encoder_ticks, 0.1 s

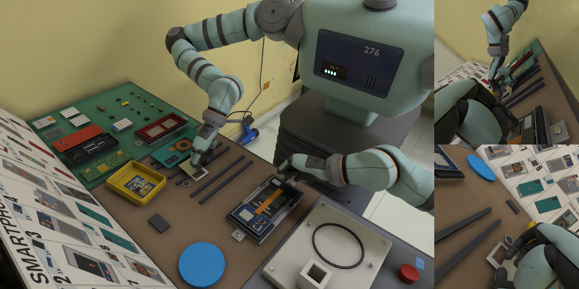R joints 48 69 -58 138 46 -90 106, 440 -192 15, 9 1 -100, 99 9 9, 7, tips 14 26 90, 15 54 92, 5 36 62. L joints 44 53 -54 135 56 -45 26, 358 5 50, 9 -40 -91, -31 86 -41, 0, tips 18 -37 67, 15 -39 104, 5 -37 62. Torso joints 163. Base. Camera 804 197 537, -56 -52 -64, -69 73 1
2592,2833,1387,3620,2576,1029,3253,7,14,26,90,15,54,92,5,36,62,2544,2649,1436,3588,2687,1541,2345,0,18,-37,67,15,-39,104,5,-37,62,163,0,0,2048

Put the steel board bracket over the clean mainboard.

2590,2800,1369,3608,2559,976,3307,6,14,26,90,14,54,92,5,36,63,2543,2648,1435,3587,2686,1543,2344,0,18,-37,67,15,-40,104,5,-37,63,163,0,0,2048
